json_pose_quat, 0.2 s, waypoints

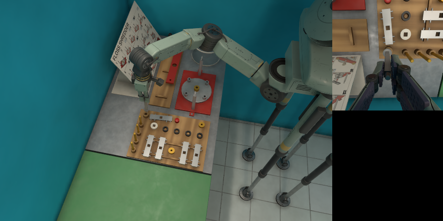R 782 134 967, 0 0 -100, 1 100 0, 12. Base. Camera 534 832 2009, 11 -52 -84, -98 -21 0
{"arm": {"position": [0.782, 0.134, 0.967], "rotation": [0.001, 0.006, 1.000, 0.002], "gripper": 0.012}, "base": [0.000, 0.000, 0.000]}

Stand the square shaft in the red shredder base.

{"arm": {"position": [0.756, 0.111, 0.984], "gripper": 0.006}}
